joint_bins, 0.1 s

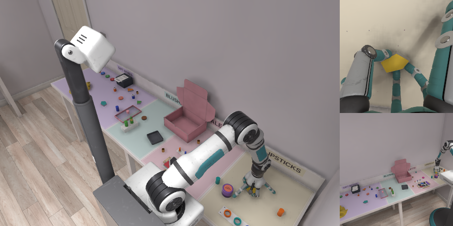R joints 14 57 96 0 27 -65, 581 -135 16, 0 0 -100, 63 78 0, 38, tips 0 -29 146, 112 -36 130, 16 22 146, -15 21 146, -111 -36 130. Torso joints 806. Base. Camera -236 -354 1213, 52 56 -65, 71 -70 -2

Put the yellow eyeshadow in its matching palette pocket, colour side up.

128 128 128 128 128 128 36 128 128 128 127 128 129 129 128 128 128 128 128 129 128 129 128 128 128 128
